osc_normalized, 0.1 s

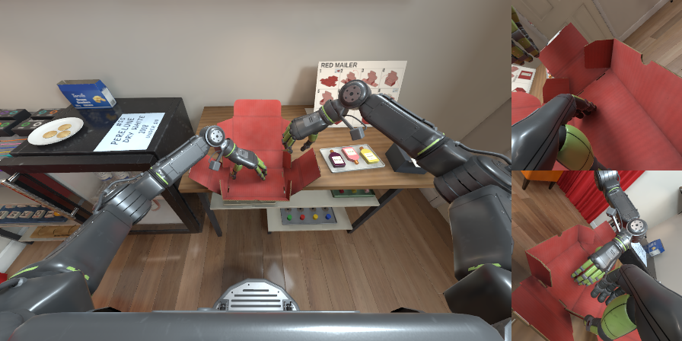R 534 -141 971, 20 4 -98, -12 99 2, 28, tips 15 25 124, 21 68 125, 4 68 125, -12 69 122, -28 71 110. L 517 28 835, 2 -3 -100, 2 100 -3, 96, tips 15 11 122, 21 -106 124, 4 -107 125, -13 -107 122, -28 -104 102. Base. Head 0 50. Camera 97 -1 1376, 64 0 -77, 0 -100 0

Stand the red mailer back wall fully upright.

[0.023, 0.018, -0.074, -0.003, -0.005, 0.050, 0.41, 0.000, 0.000, 0.000, 0.000, 0.000, 0.000, 0.000, 0.000, 0.000, 0.000, 0.000, 0.000, 0.000, 0.000, 0.000, 0.000, 0.002, 0.000, 0.000, 0.000, 0.000, -0.82, 0.000, 0.000, 0.000, 0.000, 0.000, 0.000, 0.000, 0.000, 0.000, 0.000, 0.000, 0.000, 0.000, 0.000, 0.000, 0.000, 0.000, 0.000, 0.000, 0.000]
